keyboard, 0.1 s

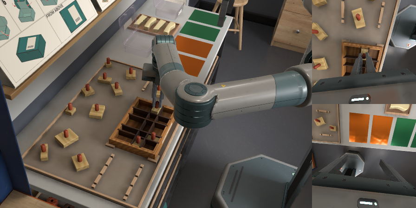R 358 692 1377, 0 100 0, 41 0 91, 128. L 76 879 994, 0 100 0, 100 0 -8, 13. Base. Camera 953, 5 66 75, 100 -8 0

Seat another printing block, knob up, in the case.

L> f4 x13
